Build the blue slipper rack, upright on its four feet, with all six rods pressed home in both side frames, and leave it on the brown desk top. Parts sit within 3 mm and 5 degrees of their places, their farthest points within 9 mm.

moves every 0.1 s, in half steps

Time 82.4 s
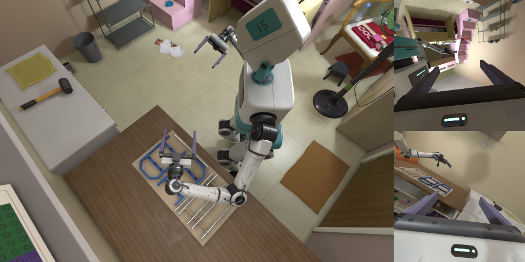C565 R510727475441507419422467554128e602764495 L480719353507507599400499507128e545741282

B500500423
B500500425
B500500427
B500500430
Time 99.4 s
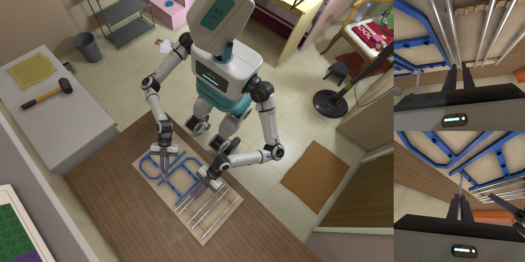C565 R459757306495570428600500494008e436724423 L496775283451573452570500429016e599744337

R502500500 L500544496
L500534498
L500522500
L500514500
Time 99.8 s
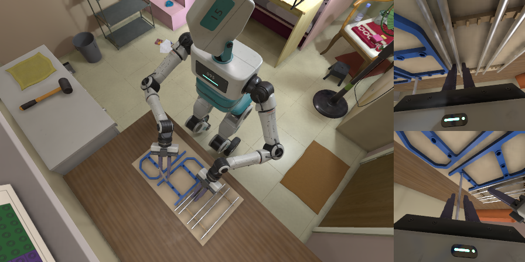C565 R459757306495570428600500494026e436724424 L496783283451573452570500429016e599747339

hold
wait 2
L500500500500500500484
hold
hold
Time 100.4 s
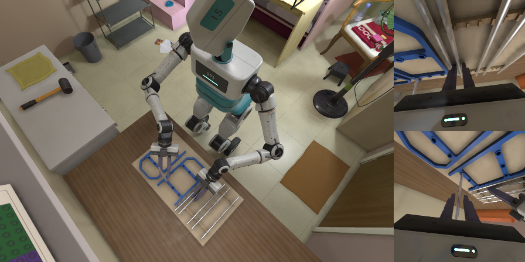C565 R459757306495570429600500494026e436724423 L496784283451573452570500429016e599747339

hold
hold
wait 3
R500500514 L500488500
R502500532e485514522 L498472502502498500500
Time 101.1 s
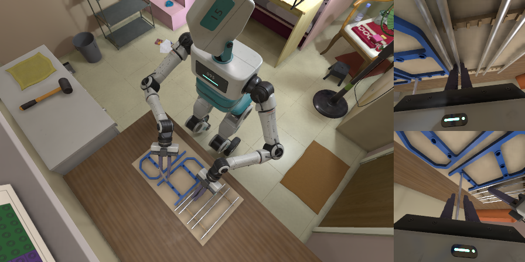C565 R460757307495570429600500494026e435724424 L496783283451573452570500429008e599747339

R503500555500502498500e477522539 L489448505509488507500
R505498571499504492500 L479430507516478516500
R502496585500508480500 L470418512520476519500
R497492590502512470500 L464414514520474519500
